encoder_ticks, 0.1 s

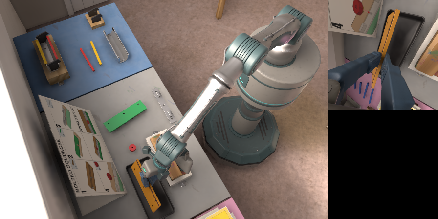R joints -40 61 57 -7 39 -65, 673 517 957, 34 19 -92, -87 -29 -39, 7. Torso joints 244. Base. Camera 665 822 2111, -7 -46 -88, -99 12 1
1592,2744,2696,1972,2494,1309,7,244,0,0,2048

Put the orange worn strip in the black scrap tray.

1583,2812,2567,1945,2593,1329,0,244,0,0,2048
